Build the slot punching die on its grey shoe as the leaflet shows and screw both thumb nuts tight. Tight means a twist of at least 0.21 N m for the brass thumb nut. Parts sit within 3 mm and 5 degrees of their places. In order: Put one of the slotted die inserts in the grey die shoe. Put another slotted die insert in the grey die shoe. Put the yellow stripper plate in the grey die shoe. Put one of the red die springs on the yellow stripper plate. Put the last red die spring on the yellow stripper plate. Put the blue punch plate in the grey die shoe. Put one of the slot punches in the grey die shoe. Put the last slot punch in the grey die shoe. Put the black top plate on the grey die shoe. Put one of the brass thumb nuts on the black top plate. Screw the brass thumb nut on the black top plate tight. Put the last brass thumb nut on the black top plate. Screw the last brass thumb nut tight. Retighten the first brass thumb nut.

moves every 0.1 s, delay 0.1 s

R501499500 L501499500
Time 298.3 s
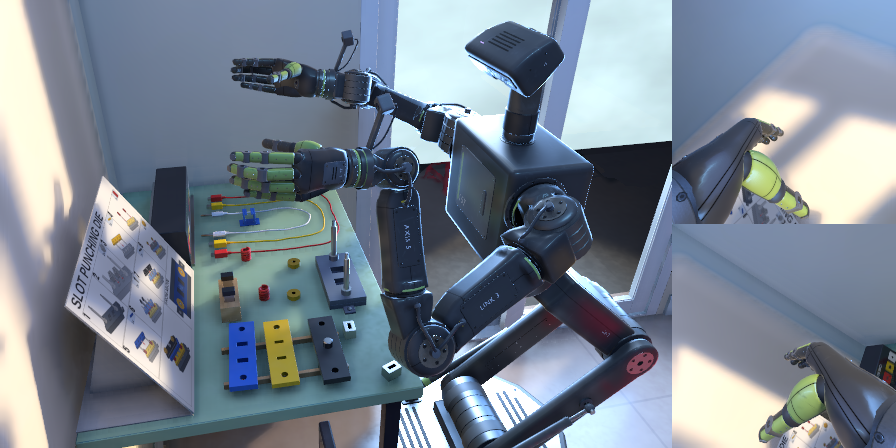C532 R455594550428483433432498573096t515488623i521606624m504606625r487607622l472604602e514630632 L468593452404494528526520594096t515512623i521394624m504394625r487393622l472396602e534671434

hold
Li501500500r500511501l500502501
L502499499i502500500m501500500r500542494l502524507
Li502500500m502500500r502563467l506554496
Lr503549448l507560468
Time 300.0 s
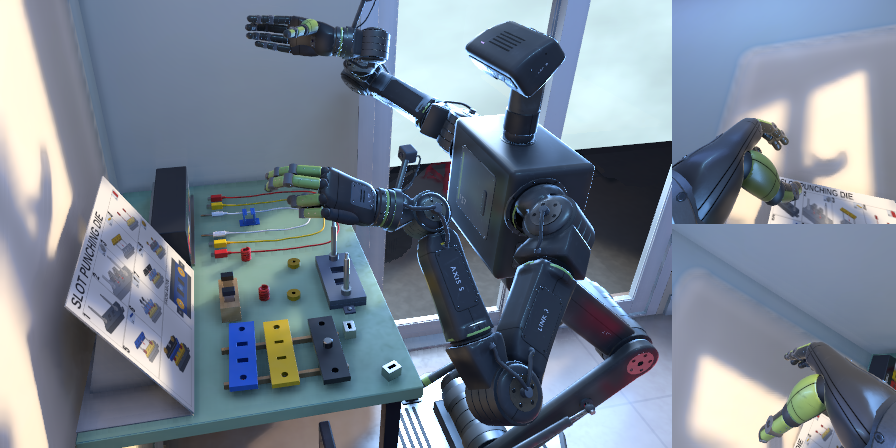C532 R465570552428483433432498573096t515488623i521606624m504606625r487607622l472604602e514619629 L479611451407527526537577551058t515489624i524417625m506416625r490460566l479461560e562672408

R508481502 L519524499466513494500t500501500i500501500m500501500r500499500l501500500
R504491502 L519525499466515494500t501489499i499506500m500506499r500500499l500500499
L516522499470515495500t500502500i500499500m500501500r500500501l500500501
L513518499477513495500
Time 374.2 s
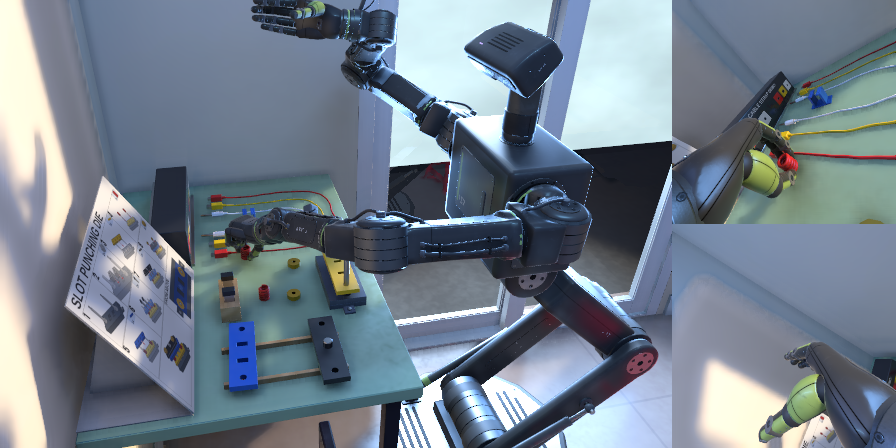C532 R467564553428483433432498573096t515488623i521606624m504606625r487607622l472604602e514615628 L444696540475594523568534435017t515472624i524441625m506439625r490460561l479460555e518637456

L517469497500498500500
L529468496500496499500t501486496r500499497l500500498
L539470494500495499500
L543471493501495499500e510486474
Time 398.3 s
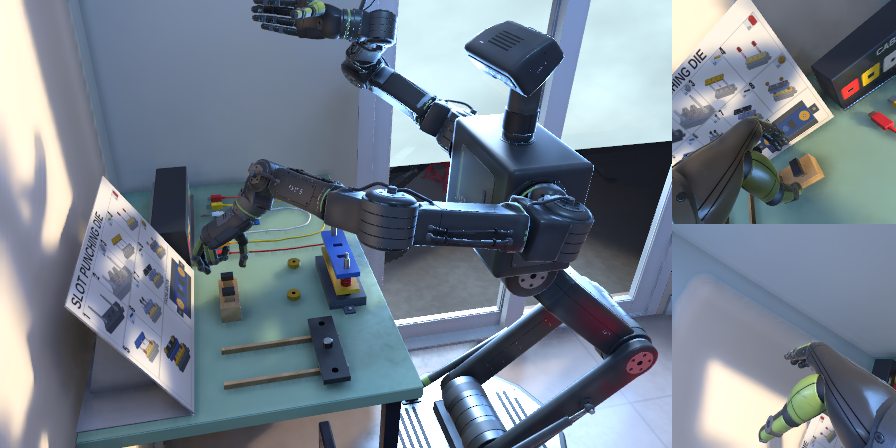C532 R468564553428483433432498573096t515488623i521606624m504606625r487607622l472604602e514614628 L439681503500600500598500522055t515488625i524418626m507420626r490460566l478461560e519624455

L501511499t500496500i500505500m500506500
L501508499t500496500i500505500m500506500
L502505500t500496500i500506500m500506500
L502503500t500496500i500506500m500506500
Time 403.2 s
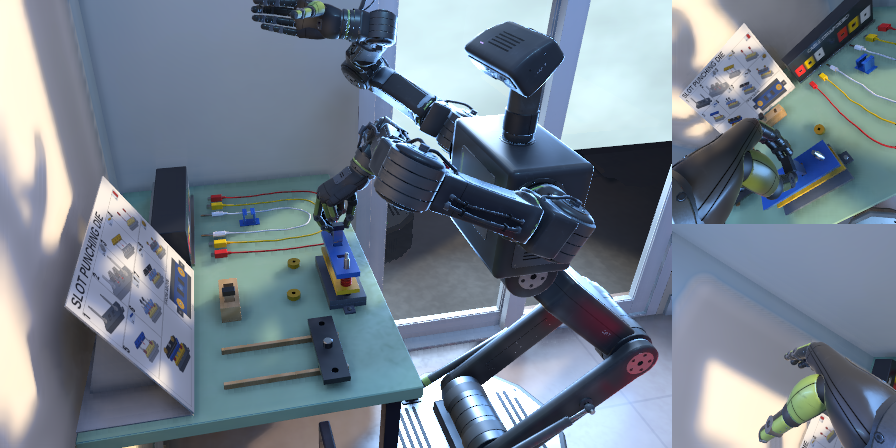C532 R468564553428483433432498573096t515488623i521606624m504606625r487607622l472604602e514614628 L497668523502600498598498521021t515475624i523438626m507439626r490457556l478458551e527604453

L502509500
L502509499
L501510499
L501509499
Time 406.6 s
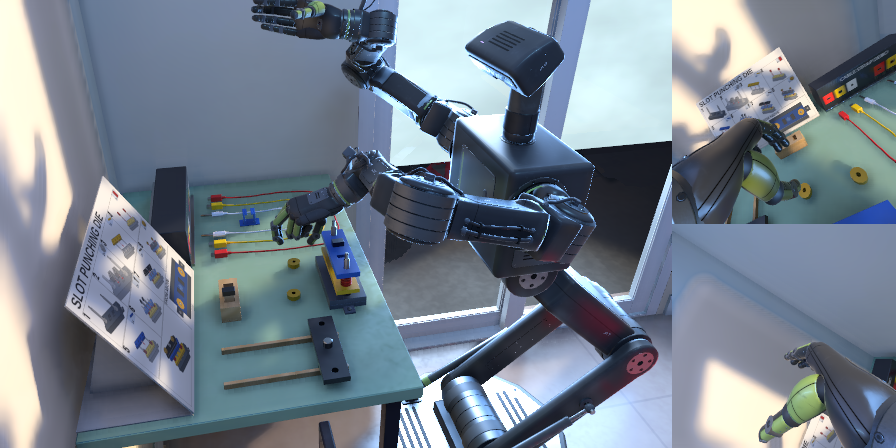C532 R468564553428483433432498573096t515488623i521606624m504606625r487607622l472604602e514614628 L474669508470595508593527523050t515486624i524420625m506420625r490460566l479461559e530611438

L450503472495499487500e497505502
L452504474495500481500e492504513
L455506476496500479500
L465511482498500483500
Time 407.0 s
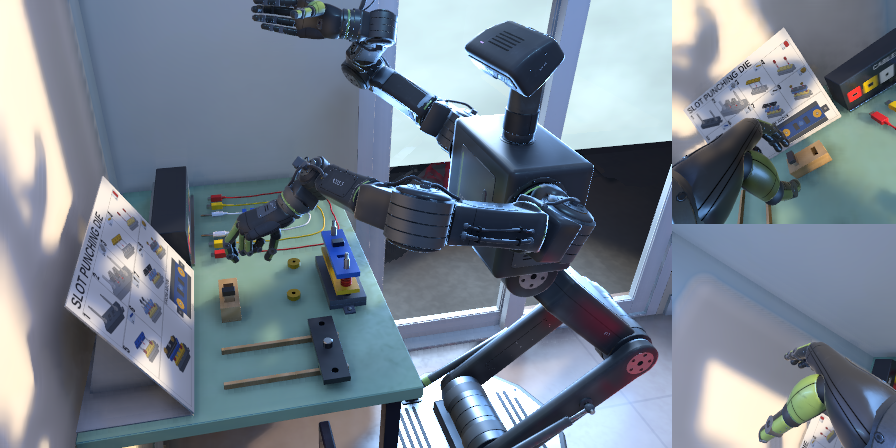C532 R468563553428483433432498573096t515488623i521606624m504606625r487607622l472604602e514614628 L453671496484599502596515523050t515486624i524420625m506420625r490460566l479461559e528613438

L481517490
L493517495500500499500
L498510498
L500503499
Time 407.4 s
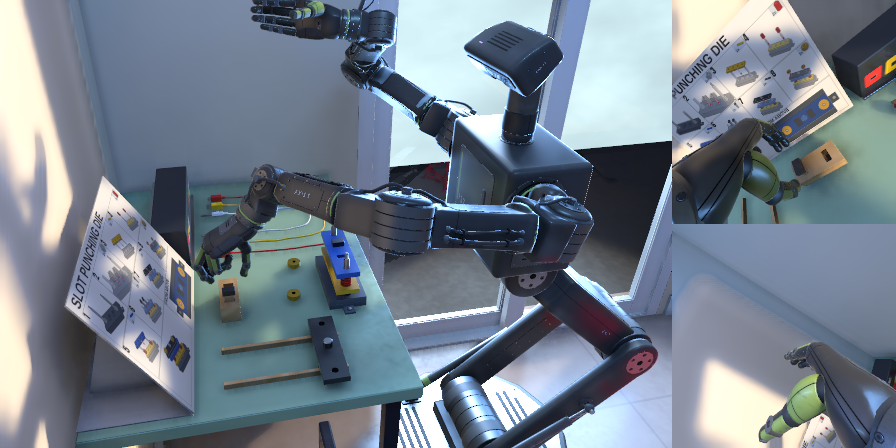C532 R467564553428483433432498573096t515488623i521606624m504606625r487607622l472604602e514614628 L443678490500600500597500523050t515486624i524420625m506420625r490460566l479461559e524619444

hold
L501500499
hold
hold
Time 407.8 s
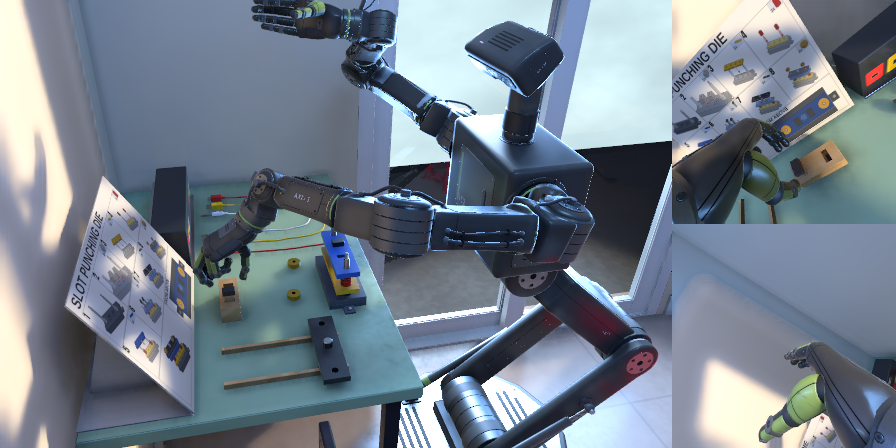C532 R468564553428483433432498573096t515488623i521606624m504606625r487607622l472604602e514614628 L442679490499600500597501523050t515486624i524420625m506420625r490460566l479461559e524620444

L501499500
hold
L501503499t500495500i500505500m500505500
L502509499499500500500
L502513499i500505500m500505500
L501513500t500496500i500505500m500505500
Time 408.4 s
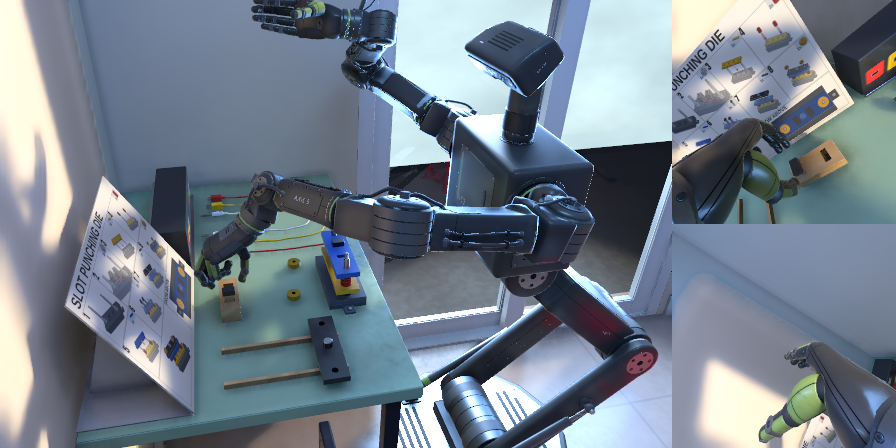C532 R468564553428483433432498573096t515488623i521606624m504606625r487607622l472604602e514614628 L442681490500600499597501523043t515482624i524424625m506424625r490460566l479461559e523621444

L501510499t500496500i500505500m500505500
L501506499t500496500i500505500m500505500
L501503499t500496500i500505500m500505500
Lt500496500i500505500m500505500
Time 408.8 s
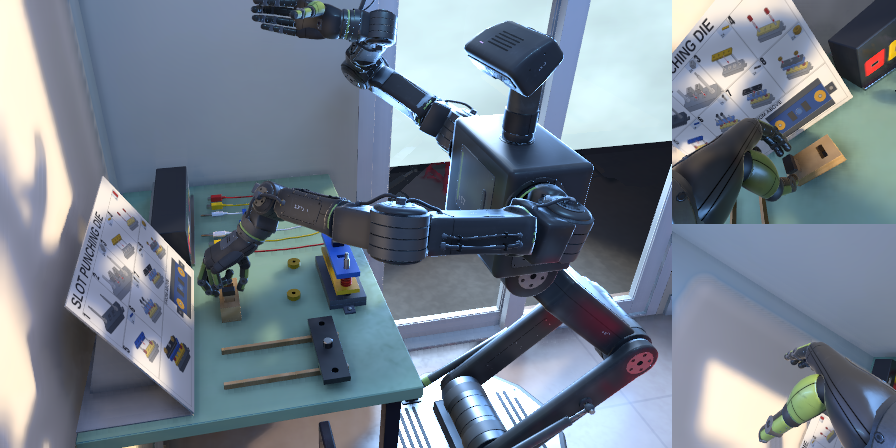C532 R468564553428483433432498573096t515488623i521606624m504606625r487607622l472604602e514614628 L442686490500600499597501523033t515478624i524430625m506430625r490460566l479461559e523624444

Lt500496500i500505500m500505500
L502499500t500496500i500506500m500505500
Lt500498500i500506500m500506500
L501499499t500496499i500502499m500502499
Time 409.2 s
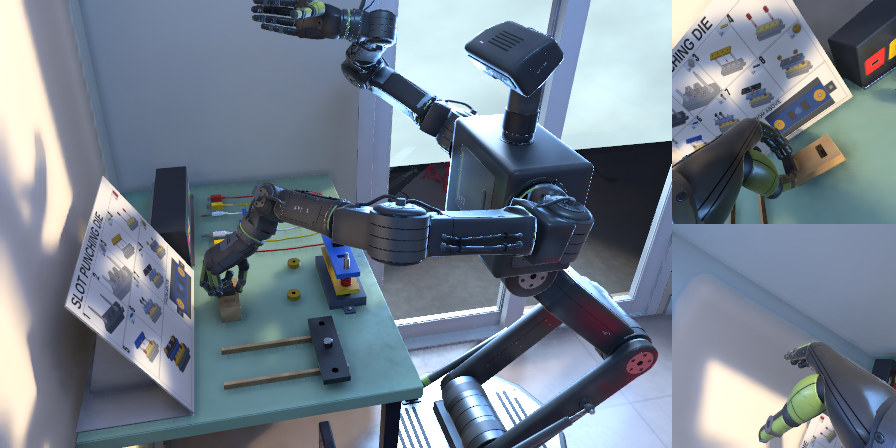C532 R468564553428483433432498573096t515488623i521606624m504606625r487607622l472604602e514614628 L442686490499600499597501523024t515475625i524436626m506436626r490460566l479461559e523624444

Lt501490498i499503498m500503498r500500498l500500498
Lt501484496i499505498m500505497r500500497
Li499506498m499506497l501500497
L501494499t501485496i499508498m499508497r500500497e501495501
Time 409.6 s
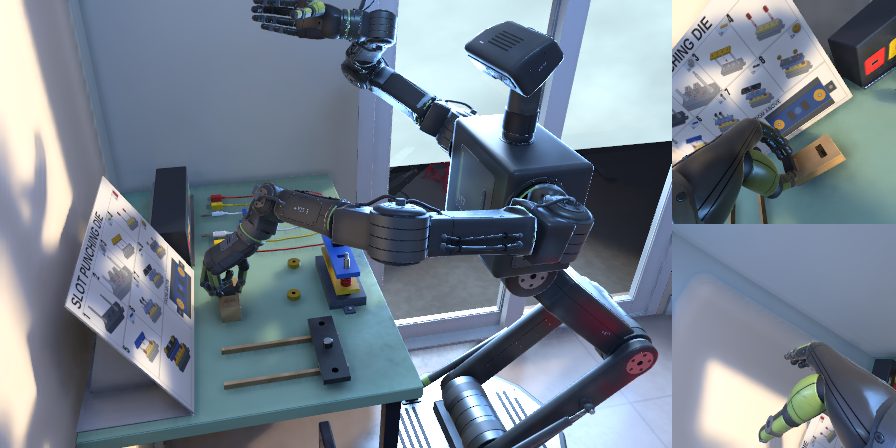C532 R468564553428483433432498573096t515488623i521606624m504606625r487607622l472604602e514614628 L442686490500600499597501523022t515473624i524436625m507436625r490460564l479461558e523624444

L501484499r500500497l501499497e502490501
L502472500e503486501
L504463500r500500497l500500498e504483500
L513462503501500504500l500500498e508480493
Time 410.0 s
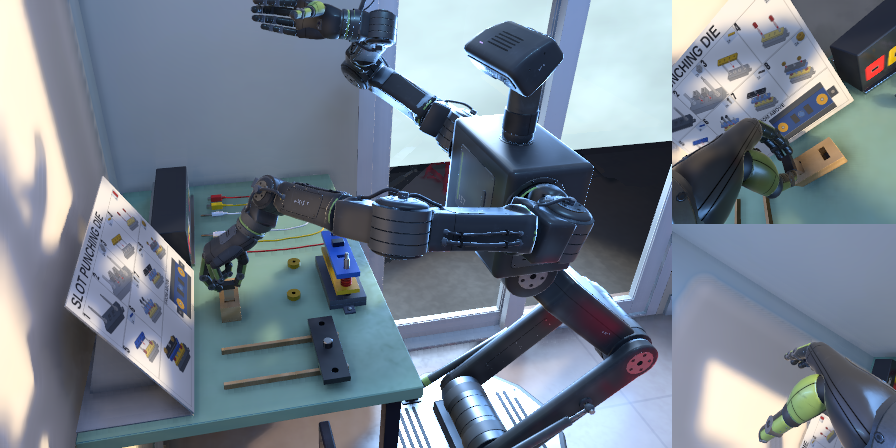C532 R467564553428483433432498573096t515488623i521606624m504606625r487607622l472604602e514614628 L442681490500600499597501523021t515473624i524437625m506437625r491460561l480460555e524620444

L528470508502500511500r499499497l500500498e515478482
L540479512502500518500
L545485512503500522500l500499499
L547488514504501519500
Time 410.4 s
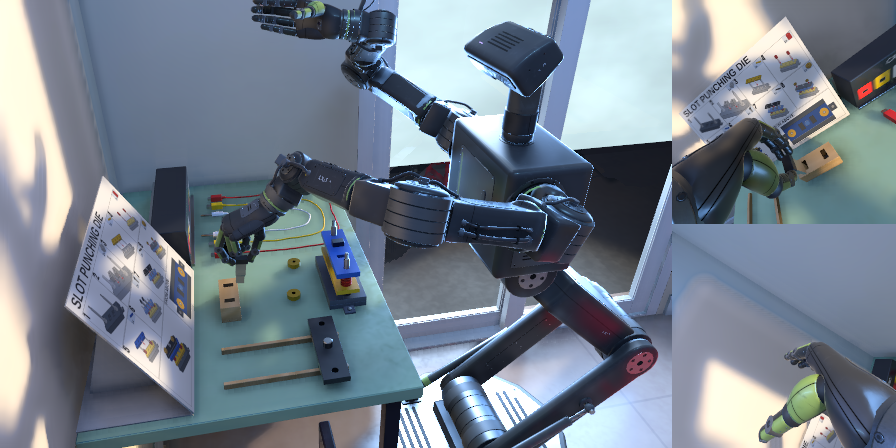C532 R468564553428483433432498573096t515488623i521606624m504606625r487607622l472604602e514614628 L452668494484599501596515523021t515473624i524437625m506437625r490459558l479460552e530611438

L547488516504501510500r500499499l500499499e509490492
L547487517e507484501
L548486517501500498500e506483505
L546487517499500491500r500499499l500499499e504483510
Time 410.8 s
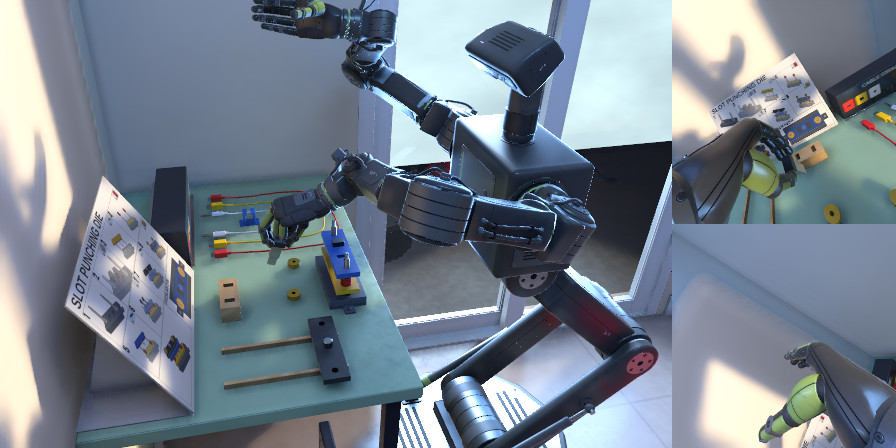C532 R468563553428483433432498573096t515488623i521606624m504606625r487607622l472604602e514614628 L471663501466594505592532523021t515473624i524437625m506437625r490458557l478459551e535606433

L543487517496500481500e503480517
L540489517494500477500e501480521
L538493516494500480500
L531500512495500486500
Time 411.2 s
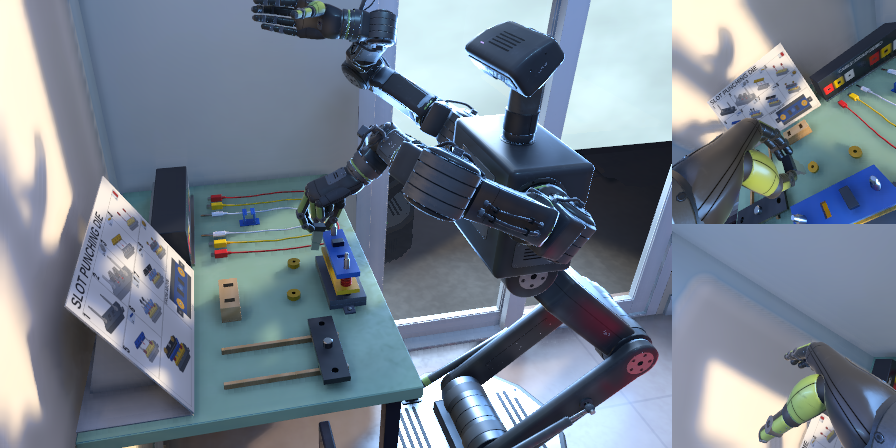C532 R468563553428483433432498573096t515488623i521606624m504606625r487607622l472604602e514614628 L491658508487599502597512523021t515473624i524437625m506437625r490457556l478458551e536598439

L520510507
L510513503
L504509500500500499500
L502503500
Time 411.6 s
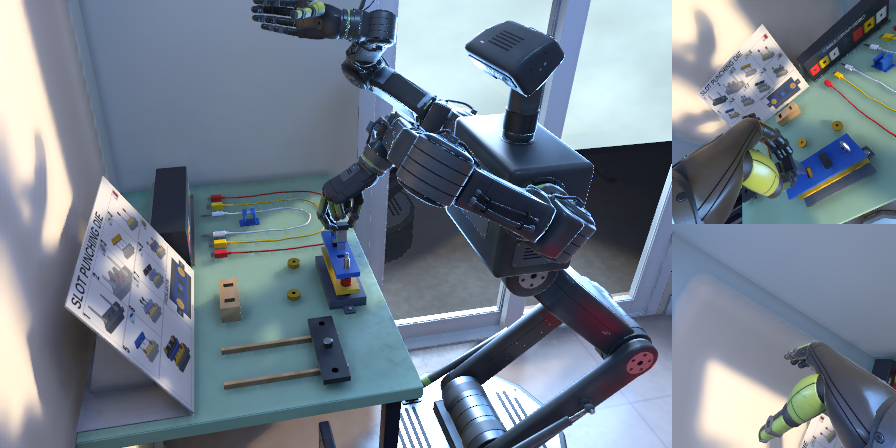C532 R468564553428483433432498573096t515488623i521606624m504606625r487607622l472604602e514614628 L500661512499600497597502523021t515473624i524437625m506437625r490457556l478458550e534597444

L502501500
hold
hold
hold
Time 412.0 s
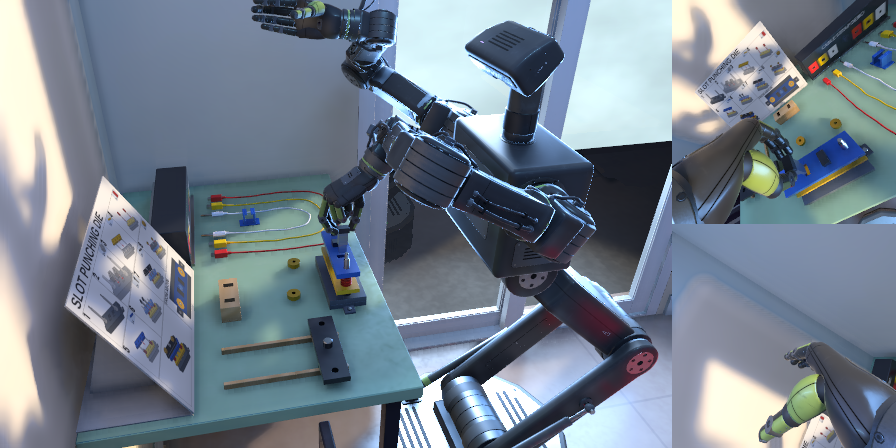C532 R468564553428483433432498573096t515488623i521606624m504606625r487607622l472604602e514614628 L500663512500600497597501523021t515473624i524437625m506437625r490457556l478458550e534598444

hold
L500501499501500500500
L499504498502499499500
L500507498502499499500
L501508499
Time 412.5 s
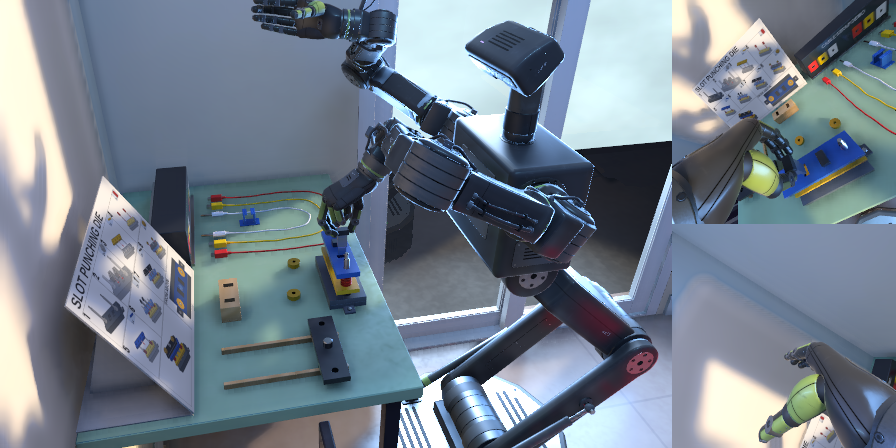C532 R468564553428483433432498573096t515488623i521606624m504606625r487607622l472604602e514614628 L500664512501600499597500523021t515473624i524437625m506437625r490457556l478458550e533599444

L502509499
L501510499
L501510499
L501510500
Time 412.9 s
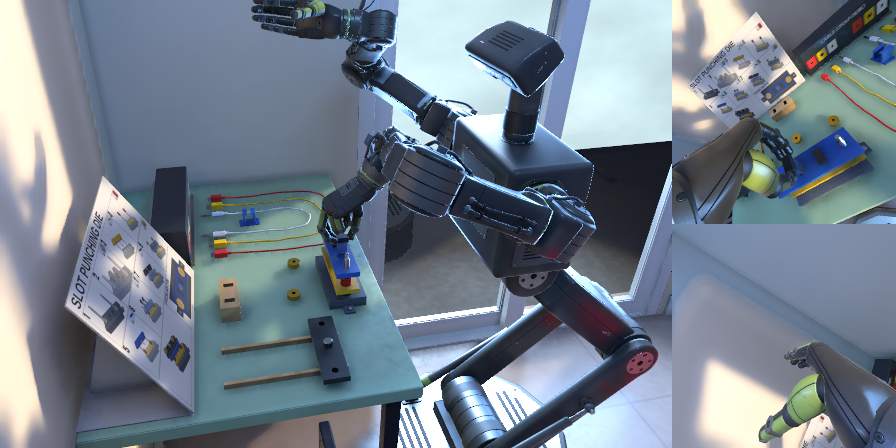C532 R468564553428483433432498573096t515488623i521606624m504606625r487607622l472604602e514614628 L500669512501600499597499523021t515473624i524437625m506437625r490457556l478458550e532601444

L502510500
L502510499e498502503
L501508499
L501506499
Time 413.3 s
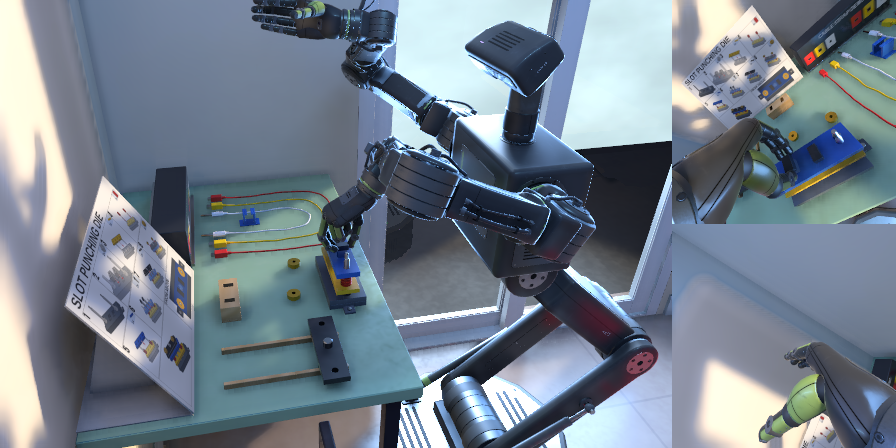C532 R468564553428483433432498573096t515488623i521606624m504606625r487607622l472604602e514614628 L500674512501600499597500523021t515473624i524437625m506437625r490457556l478458550e530603444

L501506499
L501505500
L501504500
L501503499
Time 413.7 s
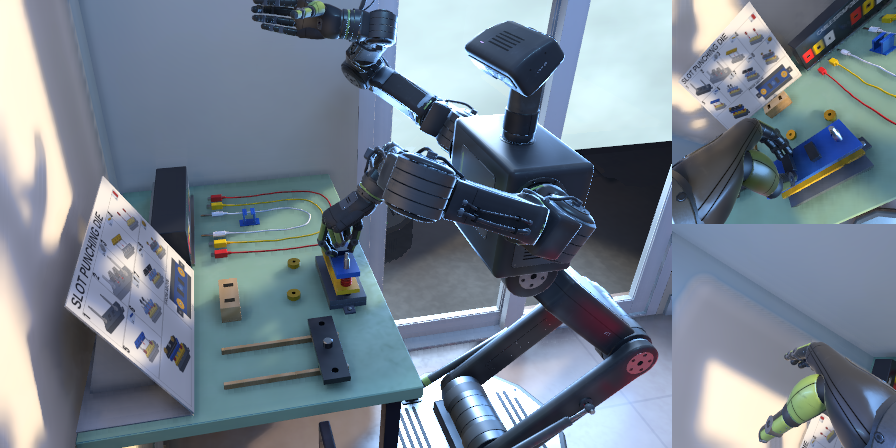C532 R468564553428483433432498573096t515488623i521606624m504606625r487607622l472604602e514614628 L500677512501600499597500523021t515473624i524437625m506437625r490457556l478458550e529604445

L501502499
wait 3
Lt501492498i499504499m500504499
Lt500501500i500501500m500501500
Lt500502500i500498500m500498500
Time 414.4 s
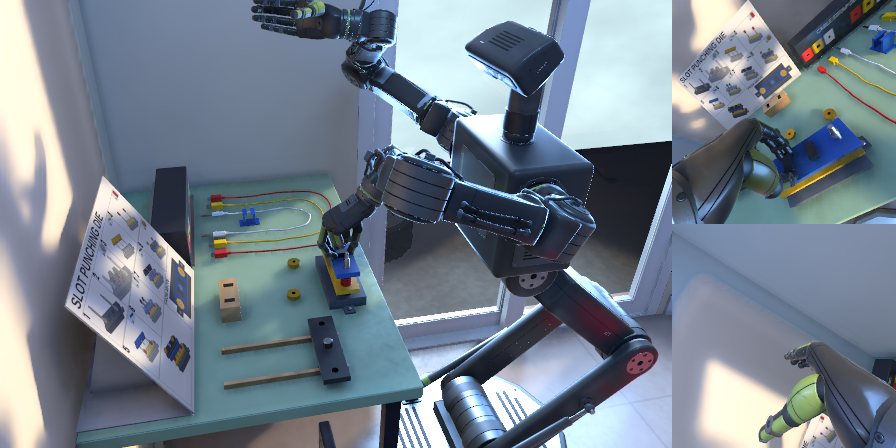C532 R468564553428483433432498573096t515488623i521606624m504606625r487607622l472604602e514614628 L500678512501600499597500523021t515473624i524437625m506436625r490457556l478458550e529605445

Lt500504500i500496500m500496500
Lt500509500i500488500m500488500r500501502l500501501
Lt500521500i500477500m500478500r500503503l501503503
Lt501520500i500477500m500478500r500502506l500502504
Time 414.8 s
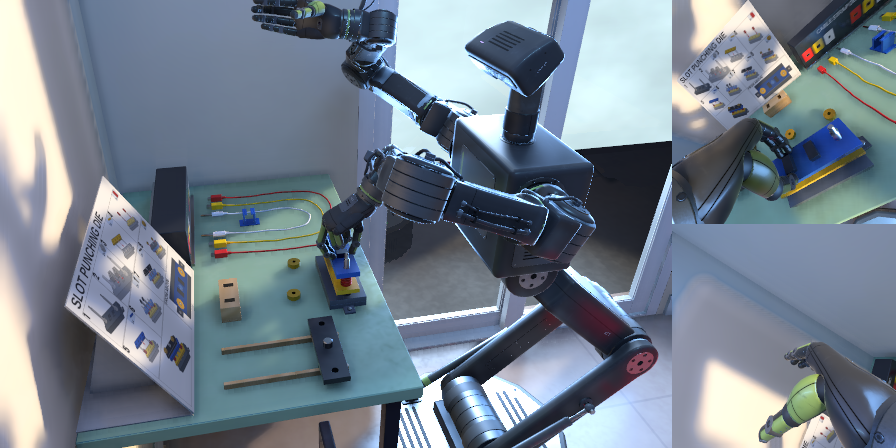C532 R468564553428483433432498573096t515488623i521606624m504606625r487607622l472604602e514614628 L500678512501600499597500523032t514478624i524431626m506431626r490458556l478458551e529605445

Lr500501504l500500505
Lr500500503l501500505
Lt500501500r500500502l501501504
Lr500500502l501501503
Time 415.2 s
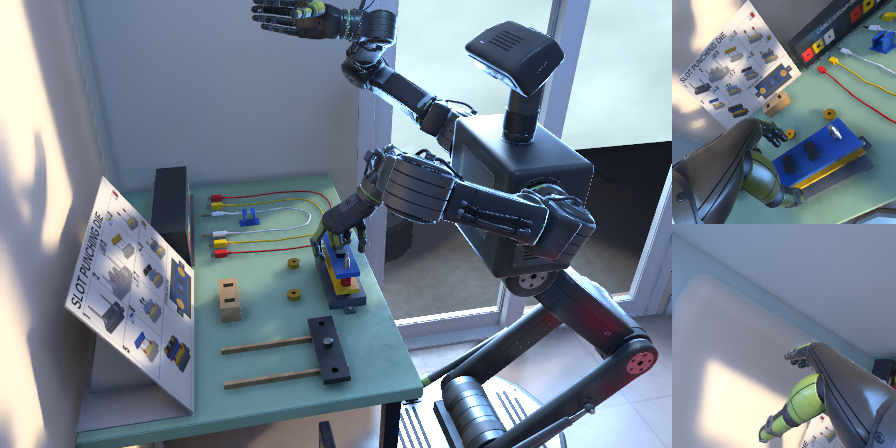C532 R468564553428483433432498573096t515488623i521606624m504606625r487607622l472604602e514614628 L500678512501600499597500523074t515498625i524409626m506409626r490460562l478460557e529605445

Lr500500502
L502498500r500500502
L502497500r500500502
L501489499
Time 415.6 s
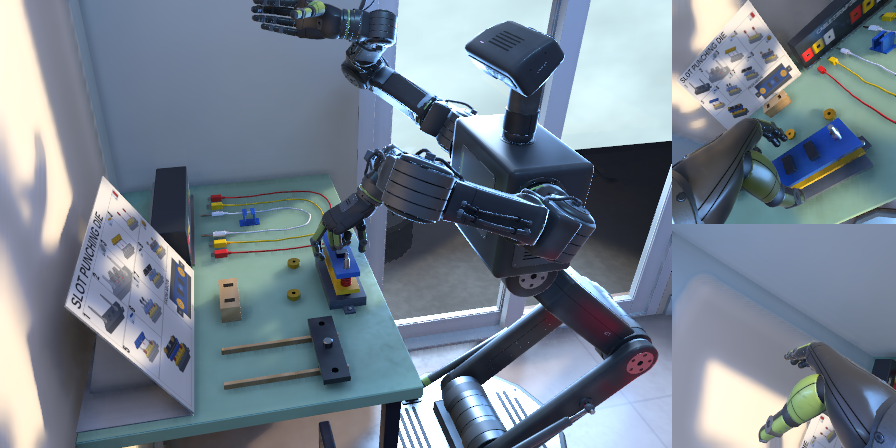C532 R468564553428483433432498573096t515488623i521606624m504606625r487607622l472604602e514614628 L500677512501600499597500523074t515498625i524408626m506409626r490460565l479461560e529605445

L500476498
L500469489501500503500
L500471473502500508500
L498484459503500515500e526497458
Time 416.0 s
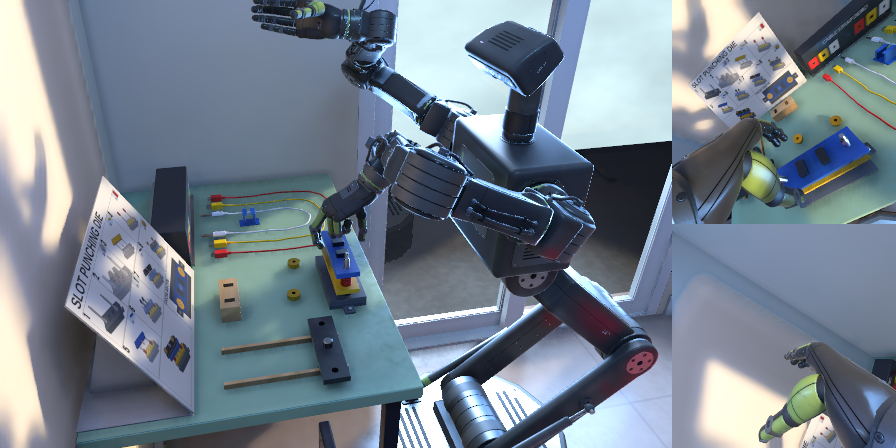C532 R468564553428483433432498573096t515488623i521606624m504606625r487607622l472604602e514614628 L500668509497600500597503523074t515498625i524408626m506409626r490460566l479461560e532601442

L498503452504500522500e525509455
L498516450502500519500e523519456
L496520451498500508500e523522459
L493520451496500495500e528518463
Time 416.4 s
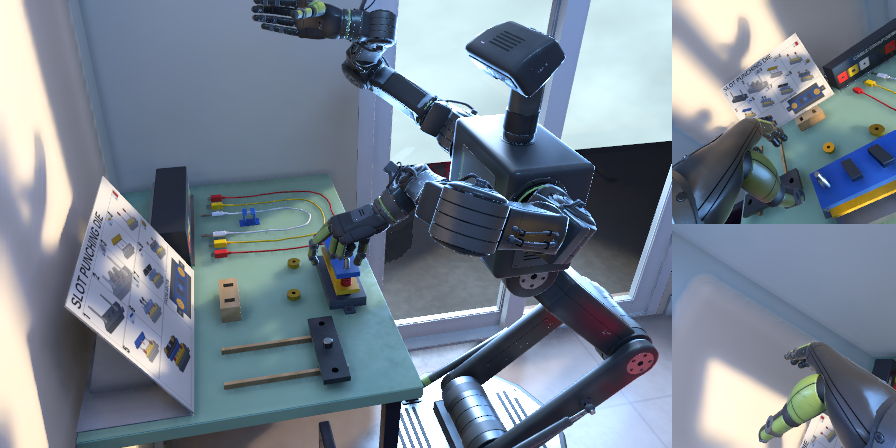C532 R468563553428483433432498573096t515488623i521606624m504606625r487607622l472604602e514614628 L497669488472596503594526523074t515498625i524408626m506409626r490460566l479461560e544604423

L491519452496500484500e531511468
L491520454497500480500e526510476
L493521459498500484500e519511483
L495522470499500490500
